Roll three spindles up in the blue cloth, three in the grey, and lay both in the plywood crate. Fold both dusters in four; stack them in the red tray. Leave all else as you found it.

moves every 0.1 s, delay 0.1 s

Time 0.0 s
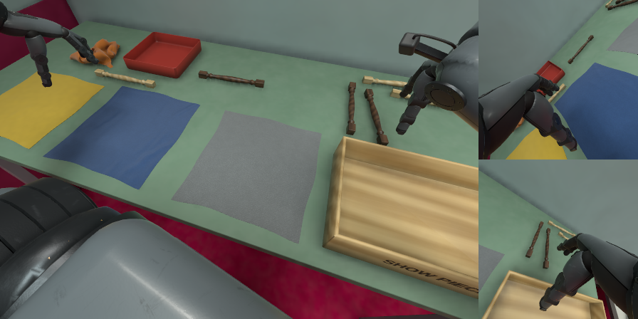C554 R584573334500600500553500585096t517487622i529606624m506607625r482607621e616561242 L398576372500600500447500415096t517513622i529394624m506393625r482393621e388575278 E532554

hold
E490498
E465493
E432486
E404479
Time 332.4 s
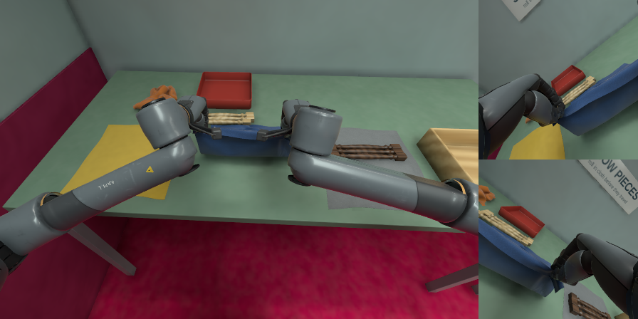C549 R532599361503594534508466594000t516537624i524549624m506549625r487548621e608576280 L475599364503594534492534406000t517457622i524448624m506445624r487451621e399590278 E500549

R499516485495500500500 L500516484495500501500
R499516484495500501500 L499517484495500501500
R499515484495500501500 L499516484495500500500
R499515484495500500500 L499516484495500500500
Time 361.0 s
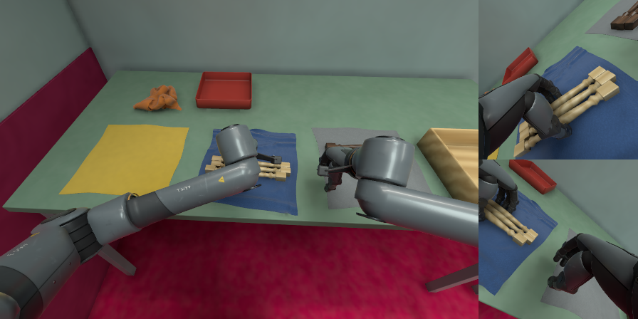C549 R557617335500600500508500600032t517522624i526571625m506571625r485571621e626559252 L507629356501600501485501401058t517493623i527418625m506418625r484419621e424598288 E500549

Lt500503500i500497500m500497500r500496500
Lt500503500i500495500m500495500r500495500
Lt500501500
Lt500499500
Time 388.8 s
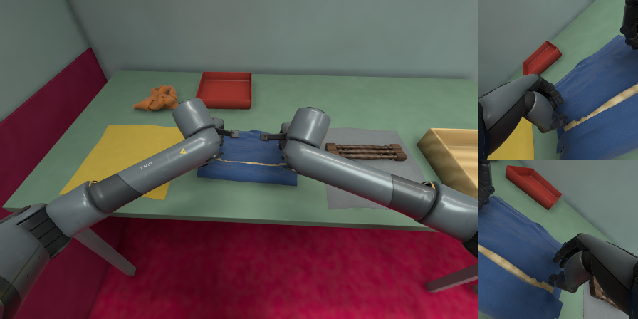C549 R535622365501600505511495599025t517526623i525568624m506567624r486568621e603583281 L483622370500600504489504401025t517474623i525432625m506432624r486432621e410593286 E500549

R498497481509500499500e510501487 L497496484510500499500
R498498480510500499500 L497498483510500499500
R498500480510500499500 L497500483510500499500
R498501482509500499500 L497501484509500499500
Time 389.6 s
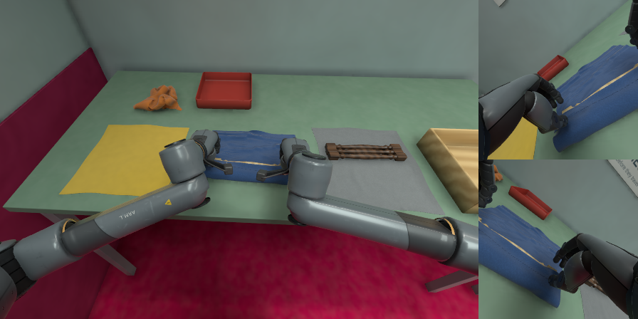C549 R533621351504595530510470595026t517526623i525568624m506568624r485568621e609587271 L481621358504596529489529405026t517474623i525432625m506432624r486432621e401598271 E500549

L500502498
R500500499
hold
hold
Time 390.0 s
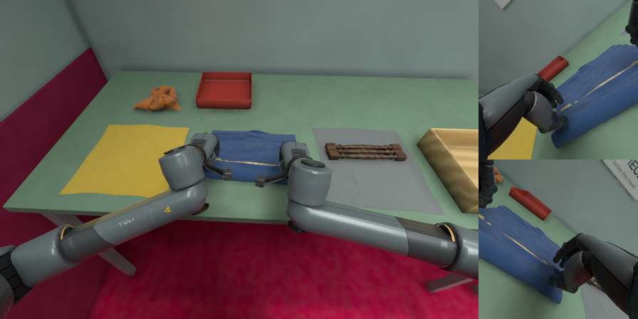C549 R533622350503595531510468594026t517526623i525568624m506568624r485568621e609587270 L481622357504595530489531405026t517474623i525432625m506432624r486432621e401599270 E500549

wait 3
L500501500
hold
L500501500
L500501500
hold
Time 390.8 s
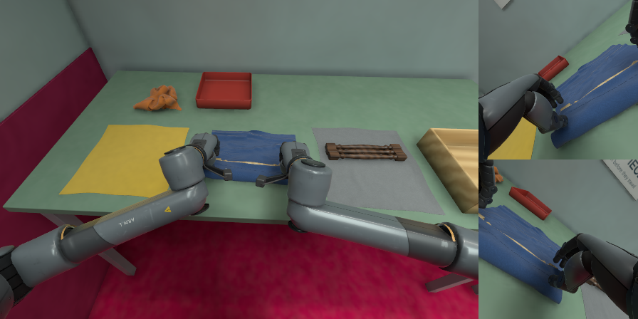C549 R533622350504595531510469594026t517526623i525568624m506568624r485568621e609587270 L481622357504595530489531405026t517474623i525432625m506432624r486432621e401599270 E500549

L500501500
hold
L500501500
hold
L499501500
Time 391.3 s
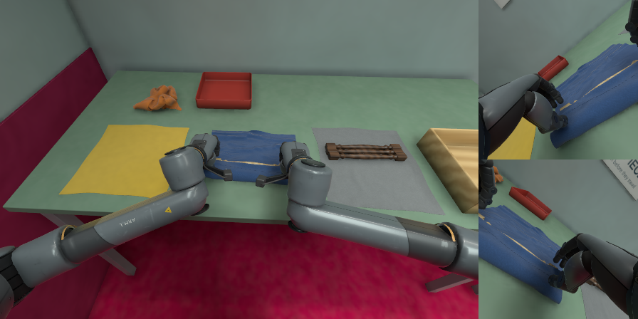C549 R533622350504595531510469594026t517526623i525568624m506568624r485568621e609587270 L481623357504595530489531405026t517474623i525432625m506432624r486432621e401599270 E500549

L500500500
hold
L500500500
hold
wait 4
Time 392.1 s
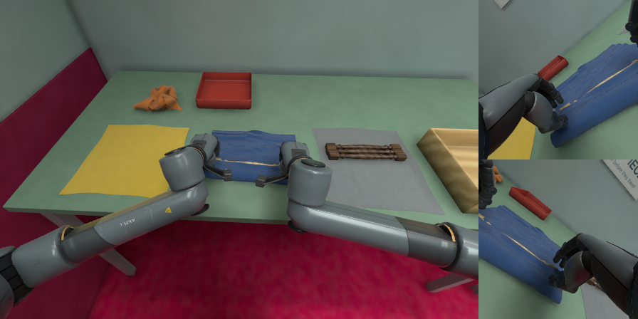C549 R533622350504595531510469594026t517526623i525568624m506568624r485568621e609587270 L481623357504595530489531405026t517474623i525432625m506432624r486432621e401599270 E500549

R500501500
hold
R500501500
hold
R500501500
hold
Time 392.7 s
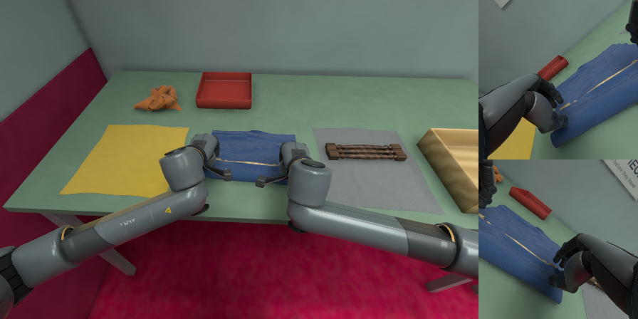C549 R533622350504595531510469594026t517526623i525568624m506568624r485568621e609588269 L481623357504595530489531405026t517474623i525432625m506432624r486432621e401599270 E500549

R500501500
hold
R500501499
hold
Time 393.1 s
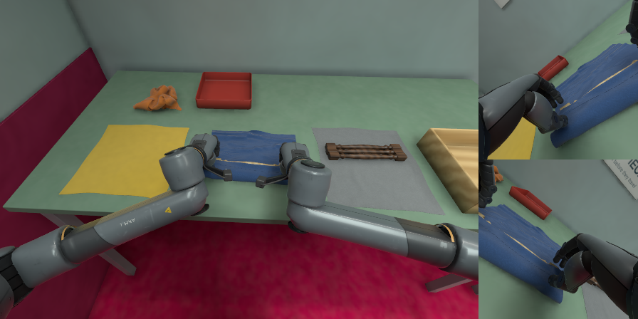C549 R533622350504595531510469594026t517526623i525568624m506568624r485568621e609588269 L481623357504595530489531405026t517474623i525432625m506432624r486432621e401599270 E500549

R500501500
R500500500
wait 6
R500499500t499499500 L500499500
R500499501t499499500 L500499501
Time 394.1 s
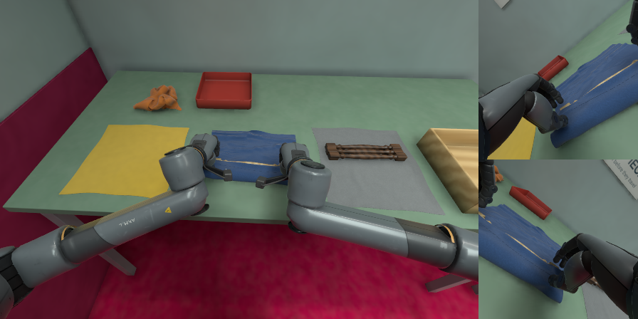C549 R533622350504595531510469594026t517526623i525568624m506568624r485568621e609588269 L481623357504595530489531405026t517474623i525432625m506432624r486432621e401599270 E500549

R500499504 L500499503
R500500505 L500500504
R500500505 L501500505
R501500505 L501500505
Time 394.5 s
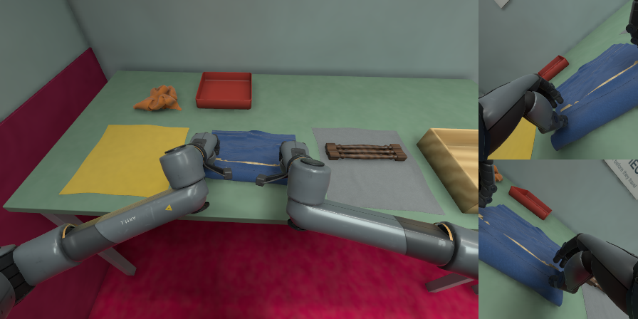C549 R533622351504595531510469594026t516525623i525568624m506568624r485568621e609588270 L481623358504595530489530405026t517474623i525432625m506432624r486432621e401599270 E500549

R501500506 L501500505
R500499506 L500500505
R500499505 L500500505
R501500505 L501500505
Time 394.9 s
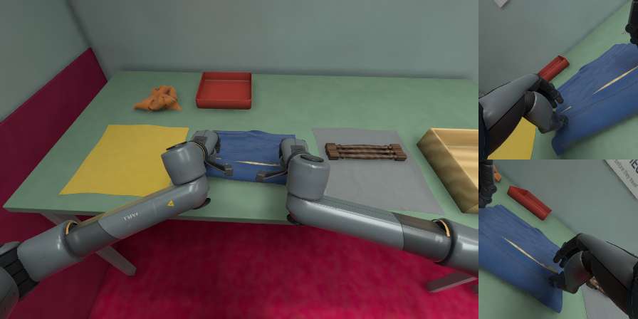C549 R533622354503595531510469594026t516525623i525568624m506568624r485568621e608588271 L481623361503595530489531405026t517474623i525432625m506432624r486432621e402599272 E500549

R501500505 L501499504
R501500505 L500499504
R500500505 L500500505
R500500505 L500500505
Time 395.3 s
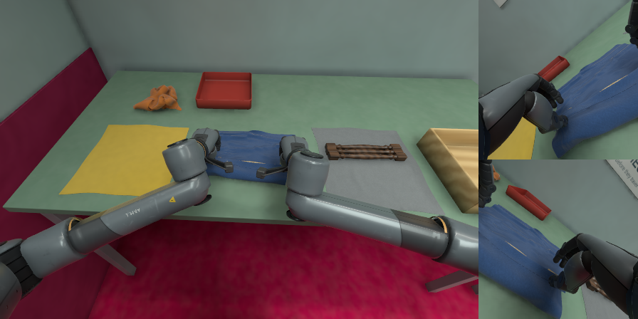C549 R534622356504595531510469594026t516525623i525568624m506568624r485568621e608588272 L481623363504595530489531405026t517475623i525432625m506432624r486432621e403599273 E500549

R501500506 L500500505
R501500506 L501500505
R500500505 L501500505
R500500505 L500500505
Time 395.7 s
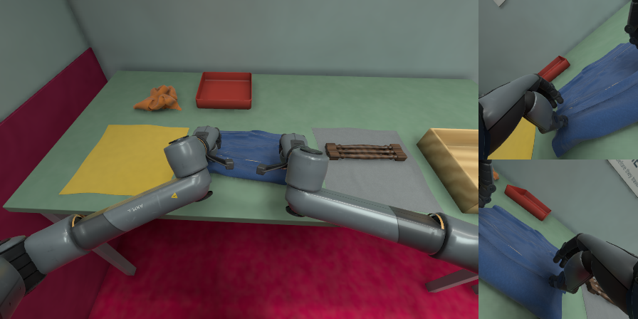C549 R534622359504595531510469594026t516525623i525568624m506568624r485568621e607588273 L481623365504595530489531405026t517475623i525432625m506432624r486432621e404599274 E500549

R501500505 L500500505
R501500505 L501500505
R500500505 L501499505
R500500505 L500500505
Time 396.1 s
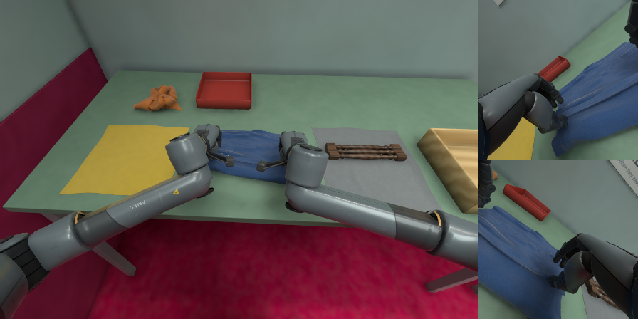C549 R534622361504595531510469594026t516525623i525568624m506568624r485568621e607588274 L482623367504595530489531405026t517475623i525432625m506432624r486432621e405598275 E500549

R501500506 L500500505
R501500505t501501500 L500500504
hold
L500500500
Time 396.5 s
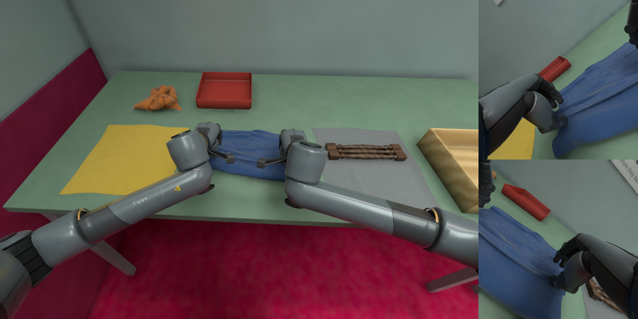C549 R534622363503595531510469594026t517525623i525568624m506568624r485568621e606588274 L482623369504595530489531405026t517475623i525432625m506432624r486432621e406598276 E500549

hold
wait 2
L500499500
R500499501 L500498501
R500499502 L500498503
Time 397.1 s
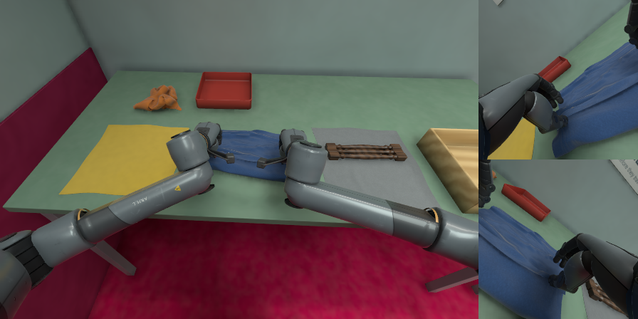C549 R534622363503595531510469594026t517526623i525568624m506568624r486568621e606588274 L482622369504595530489531405026t517475623i525432625m506432624r486432621e406598276 E500549

R500500503 L500500505
R500500504 L501500505
R501500504 L501499505
R501500504 L501499505
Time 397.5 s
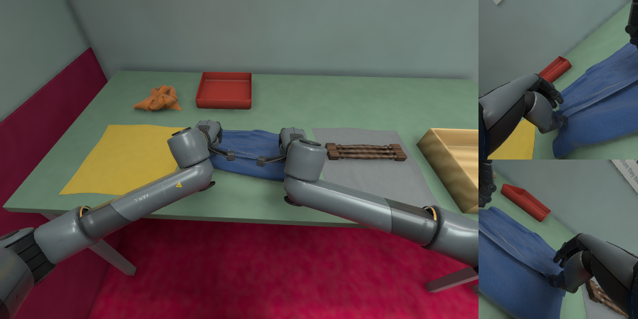C549 R534622365504595531510469594026t517526623i525568624m506568624r485568621e606588275 L482622371503595530489531405026t517475623i525432625m506432624r486432621e406598277 E500549

R500500504 L500500505
R500500504e500497503 L500501505
R500500504 L501500505
R501501504 L501499505
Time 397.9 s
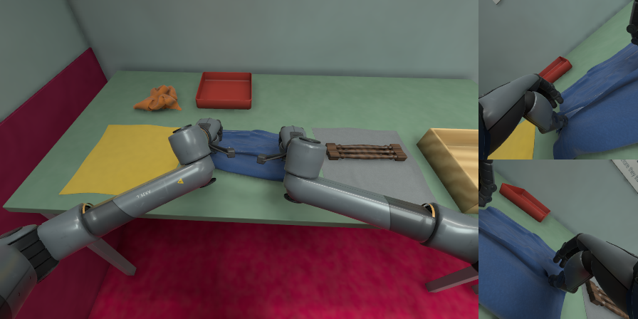C549 R535622366504595531510469594026t517526623i525568624m506568624r485568621e605587276 L482622373503595530489531405026t517475623i525432625m506432624r486432621e407598278 E500549

R501501504 L501500505
R500501504 L500500505
R500501504 L500500505
R500501503 L500500505e500496504
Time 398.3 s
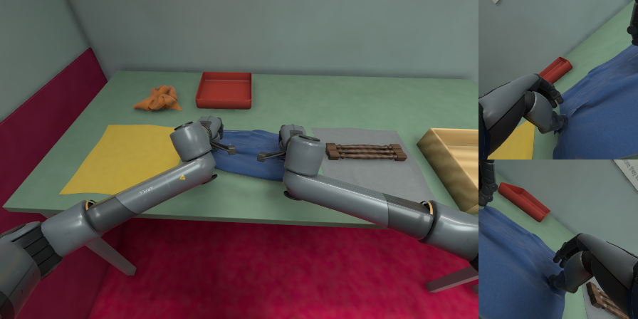C549 R535623368504595531510469594026t517526623i525568624m506568624r485568621e605587277 L482622376503595530489531405026t517475623i525432625m506432624r486432621e408597280 E500549

R500501503 L500500505
R500502504 L500499505
R500502503 L501500504
R500500501
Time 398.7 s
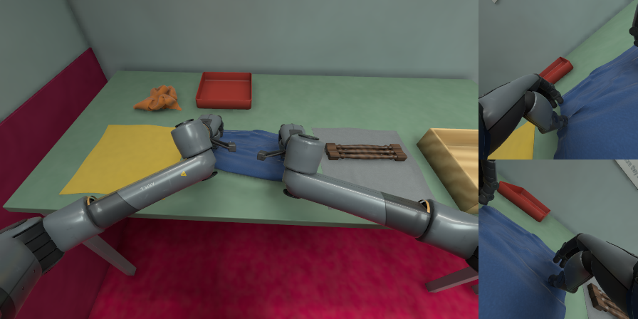C549 R535623370504595531510469594026t517526623i525568624m506568624r485568621e604587277 L482622378503595530489531405026t517475623i525432625m506432624r486432621e409596281 E500549

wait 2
R500500500
R500500501 L500500501
R500499503 L500500503
R501498504 L501501505
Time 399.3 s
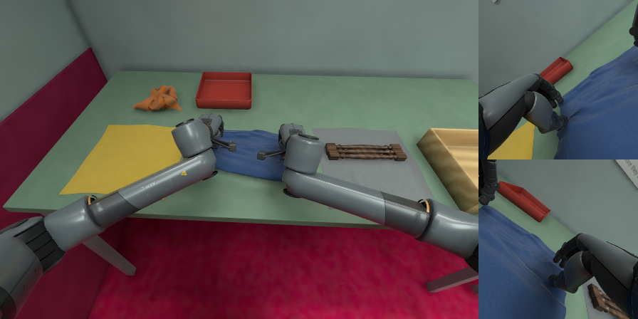C549 R535623370504595531510469594026t517526623i525568624m506568624r485568621e604587278 L483622378503595530489531405026t517475623i525432625m506432624r486432621e409596282 E500549

R501497505 L501501506
R501497505 L501501505
R500497504 L500501505
R500497504 L500501506
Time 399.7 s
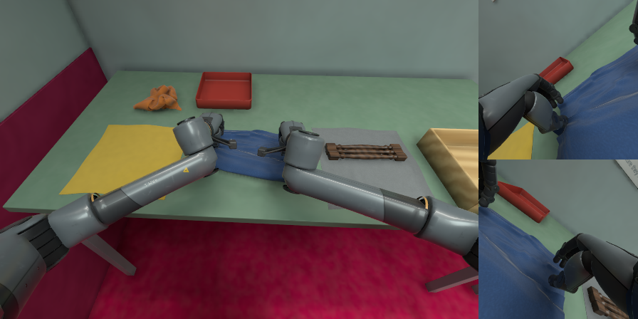C549 R535623372503595531510469594026t517526623i525568624m506568624r485568621e603587278 L483623381503595530489531405026t517475623i525432625m506432624r486432621e410596283 E500549

R500497504 L500500506
R501498504 L501501505
R501498505 L501501505
R500498504 L500501504
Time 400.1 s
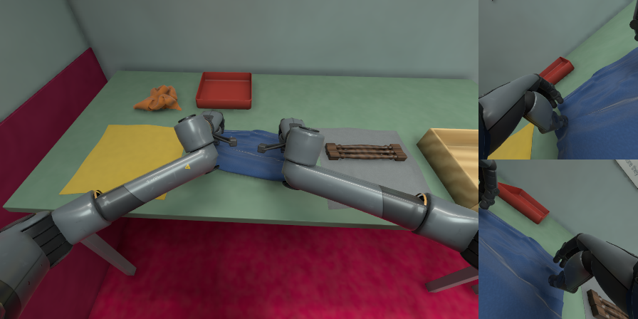C549 R535621374503595531510469594026t517526623i525568624m506568624r485568621e603586279 L483623383503595530489531405026t517475623i525432625m506432624r486432621e412596284 E500549

hold
hold
hold
R501499501499500500500t500497500i500503500m500503500r500503500 L501498501499500500500t500503500i500497500m500497500r500497500
R502497503497500500500 L501496503497500500500
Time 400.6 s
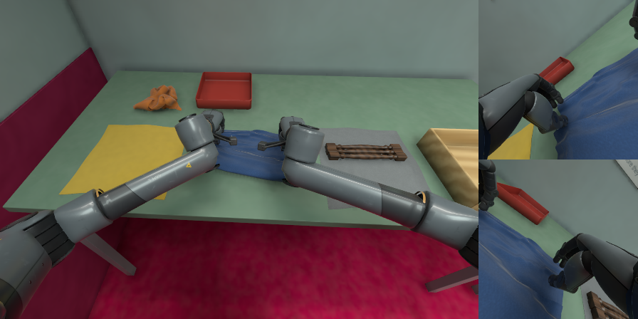C549 R535621375504595531510469594026t517526623i525568624m506568624r485568621e603586280 L483624384503595530489531405026t517475623i525432625m506432624r486432621e412595285 E500549

R504495507495501501500 L502492506495501500500
R505494511492502501500 L502490507493502501500
R505494514490501501500 L503489509490501501500
R505494516489501501500e493486516 L503491511489501501500
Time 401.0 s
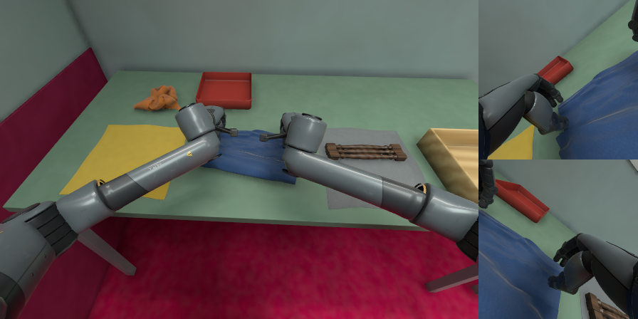C549 R537619378503597524512476596031t517523623i526571624m506571624r485571621e601584283 L484621386503597524488524404032t517477623i526429625m506429624r485429621e414592288 E500549

R507498518489501501500 L503495512489501501500
R506502518490500501500 L503500512490501502500
R505505515491500502500 L502503511492500501500
R504505512494500501500 L502505508493500501500
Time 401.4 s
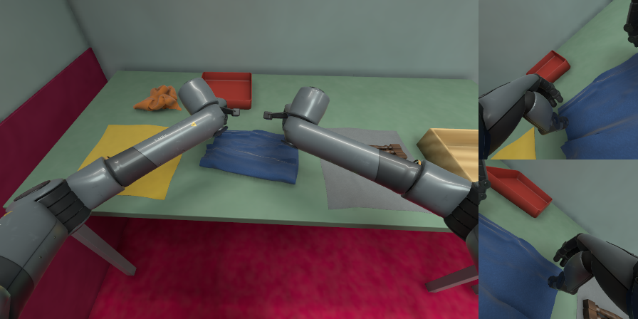C549 R539619385501600507513493599032t517523623i526571624m506571624r485571621e597579290 L485619391501600507486507401032t517477623i526429625m506429624r485429621e420586296 E500549

R503504508496500500500 L501505505
R501503504 L500503503498500500500
L499501501
R500500501
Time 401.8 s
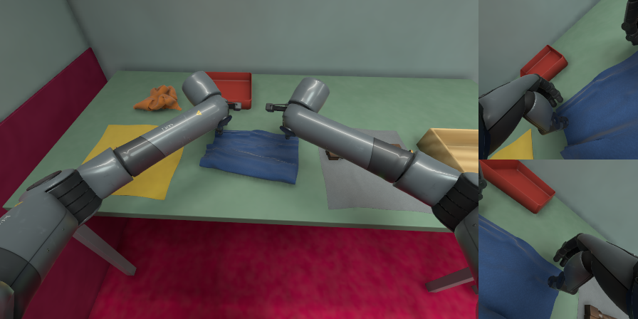C549 R540621388500600500513500599032t517523623i526571624m506571624r485571621e594578292 L485621393500600500486500401032t517477623i526429625m506429624r485429621e424584299 E500549

hold
L500500500
hold
R500501499 L500501500
R500502499 L500502500
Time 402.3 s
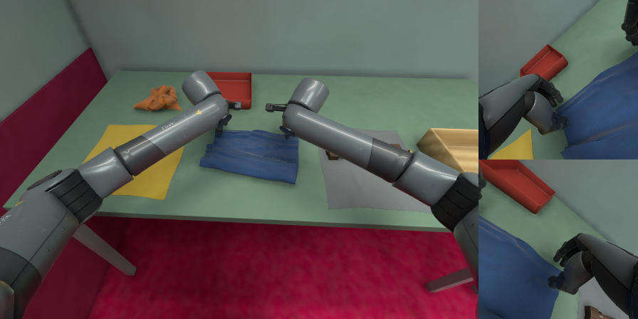C549 R541621389500600500513500599032t517523623i526571624m506571624r485571621e594578293 L485621393501600500486500401032t517477623i526429625m506429624r485429621e424584299 E500549

R500504499 L501505501
R500507500 L501507502
R500509500 L501509502500500501500
R500509499500500501500 L501509501
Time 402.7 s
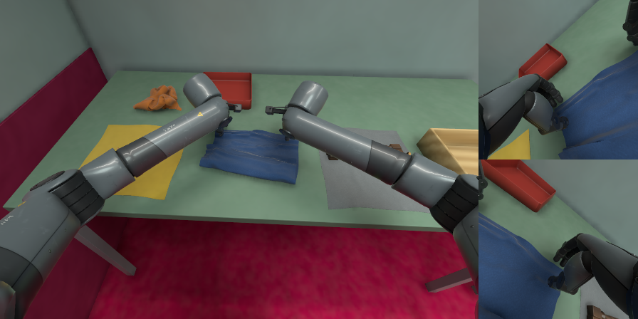C549 R541623388501600500513500599032t517523623i526571624m506571624r485571621e594579292 L485623394500600500486500401032t517477623i526429625m506429624r485429621e425584299 E500549

R500509499 L501508501
R500507499 L500507501
R500505499 L500505501
R500503500 L500504501
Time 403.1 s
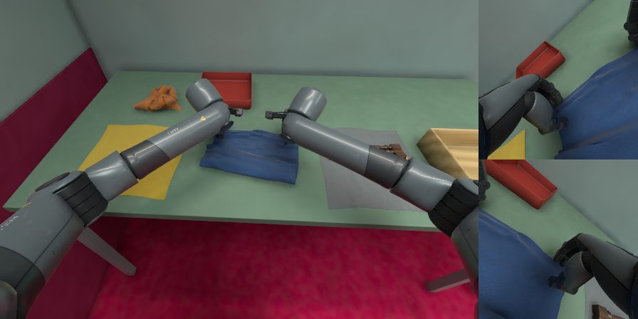C549 R541627388500600500513500599032t517523623i526571624m506571624r485571621e594581291 L486627395500600500486500401032t517477623i526429625m506429624r485429621e426585299 E500549

hold
hold
hold
R500501500 L500501499
R500504500 L500503500
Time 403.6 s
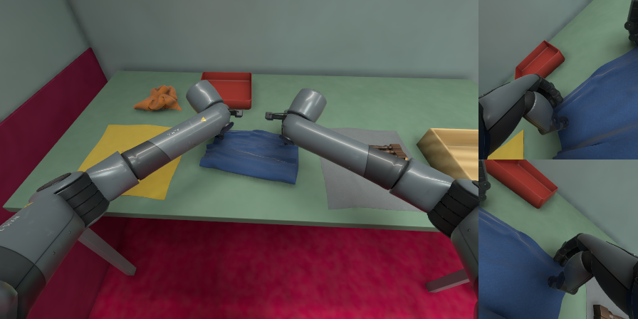C549 R541627388500600500513500599032t517523623i526571624m506571624r485571621e594581291 L486628395500600500486500401032t517477623i526429625m506429624r485429621e427586299 E500549

R500506499 L500505500
R500505499 L500505500
R500505500 L500505500
R500506500499501500500 L500506499
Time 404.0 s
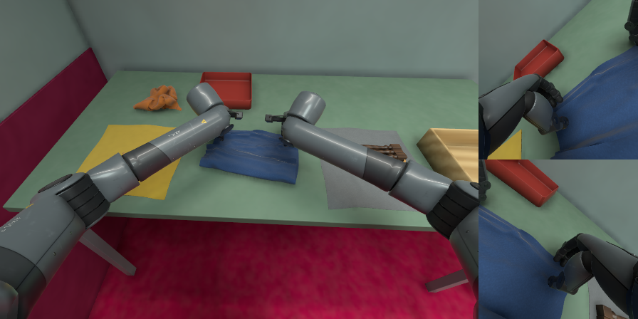C549 R541629388500600501513500599031t517523623i526571624m506571624r485571621e593582291 L486629395500600500486500401031t517477623i526429625m506429624r485429621e427586298 E500549

hold
Ri500500501m500501501 L500506500
Rt500499501
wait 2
R500506500
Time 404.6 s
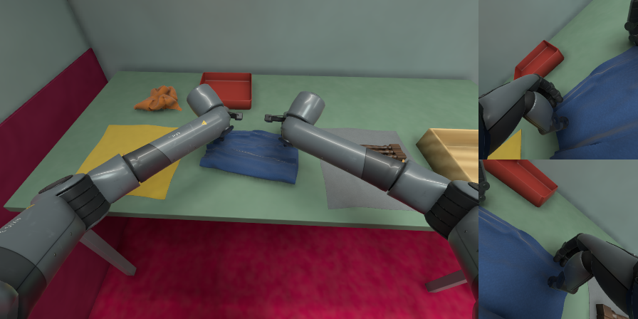C549 R541629389499600501514500599032t517523624i526571625m506571625r485571621e593582292 L486630395500600501486501401032t517477623i526429625m506429624r485429621e427587299 E500549

R500505500 Lm500499501
Rm500501500 Li500499500
Rt500499500
hold
Rt500500499
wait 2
R500505500500500500500i500500499
L500506500500500500500t500500501m500498501
R501505500500500499500 L500505500
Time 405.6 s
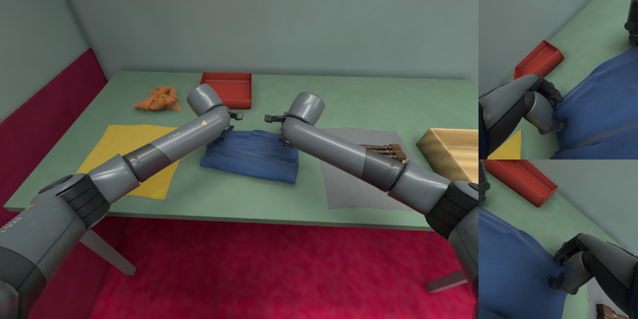C549 R540629389499600501514499599032t517523623i526571624m506571624r485571621e593582292 L486630395500600501486501401032t517478623i526429624m506429624r485429621e427587299 E500549

Ri500501500r500498500
R500505500500500500500t500503500i500499500m500499500r500495500 L499506500
Rt500507499i500496499m500498499 L499506500500500500500t500501500
Rt501508499
